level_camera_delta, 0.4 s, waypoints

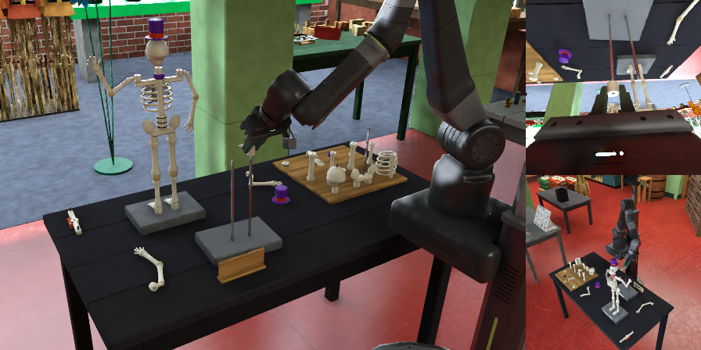R -14 518 1221, -36 80 48, -80 0 -60, 20. Base. Camera 814, 1 44 90, 100 -3 0

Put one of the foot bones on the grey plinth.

R501651500500500500480 B500500500
